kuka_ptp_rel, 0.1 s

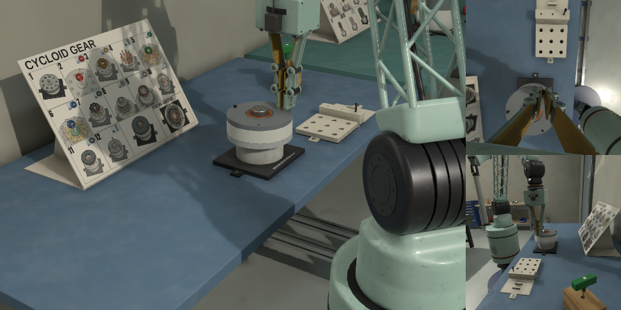R joints 111 22 121 0 37 55, -187 -561 138, 0 0 -100, -24 97 0, 7. Torso joints 31. Base. Camera 691 471 653, -52 -74 -44, -81 58 -2

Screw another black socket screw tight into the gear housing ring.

PTP_REL {A1 0.04, A2 0.00, A3 0.00, A4 0.09, A5 0.02, A6 8.75}
GRIP(0.0)
